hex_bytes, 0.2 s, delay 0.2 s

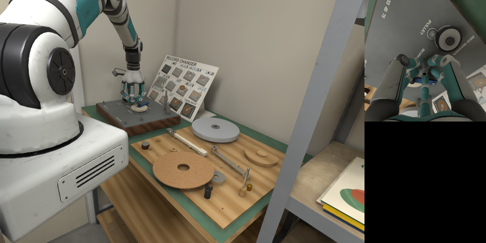R -211 350 998, 0 100 0, 93 0 38, 29, tips 0 -22 147, 21 -7 146, 13 18 146, -13 18 147, -21 -7 146. Base. Camera 436, 3 41 91, 100 -8 0

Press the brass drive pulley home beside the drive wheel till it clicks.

7FF7FC78C800800800D12800800800800800800800800800800800800800800800800800800
